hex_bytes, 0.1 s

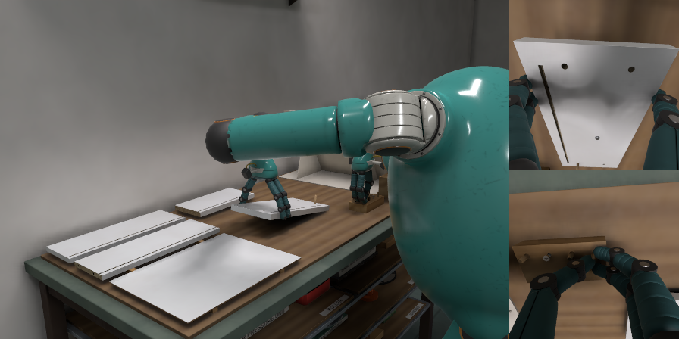R 321 429 1361, 1 100 0, -66 1 -75, 0, tips 0 -8 145, 12 8 146, -12 4 145. L 14 412 1232, 0 100 -1, -76 0 65, 126, tips 0 78 144, 12 -77 145, -12 -76 145. Base. Camera 480, -1 24 97, 100 3 0

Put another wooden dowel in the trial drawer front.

7FF8047DB800800800FFF80080080080080080080080080080080080080080080006D800800800800800800800800800800800800
